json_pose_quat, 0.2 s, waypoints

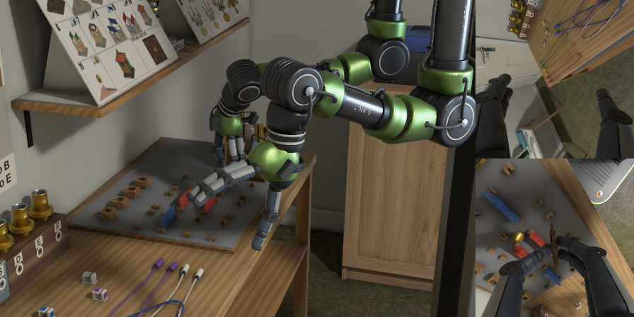R 453 -159 120, 0 8 -100, -57 82 7, 4, tips 0 -12 145, 12 10 147, -12 10 147. L 461 419 272, 65 29 -71, -65 -29 -71, 126, tips 0 75 145, 12 -74 147, -12 -74 147. Base. Camera 480 1457 790, -3 -93 -37, -100 3 0
{"right": {"position": [0.453, -0.159, 0.120], "rotation": [0.011, -0.299, 0.954, 0.038], "gripper": 0.004, "thumb": [0.000, -0.012, 0.145], "index": [0.012, 0.010, 0.147], "middle": [-0.012, 0.010, 0.147]}, "left": {"position": [0.461, 0.419, 0.272], "rotation": [0.320, -0.775, 0.503, -0.209], "gripper": 0.126, "thumb": [0.000, 0.075, 0.145], "index": [0.012, -0.074, 0.147], "middle": [-0.012, -0.074, 0.147]}, "base": [0.000, 0.000, 0.000]}

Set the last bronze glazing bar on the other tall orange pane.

{"right": {"position": [0.437, -0.226, 0.149], "rotation": [0.023, -0.133, 0.990, 0.036], "gripper": 0.000, "thumb": [0.000, -0.004, 0.142], "index": [0.012, 0.002, 0.145], "middle": [-0.012, 0.003, 0.144]}}
